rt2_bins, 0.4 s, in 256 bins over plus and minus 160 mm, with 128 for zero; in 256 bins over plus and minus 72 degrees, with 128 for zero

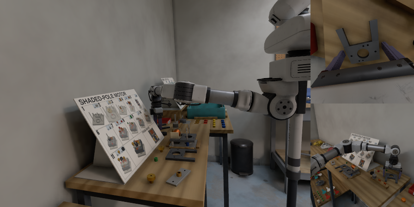R 819 -236 13, 1 0 -100, -53 85 0, 110. Base. Camera 470 806 304, 32 -94 -13, -95 -31 -7

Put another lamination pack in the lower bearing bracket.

0 128 128 128 128 128 128 59 128 128 128
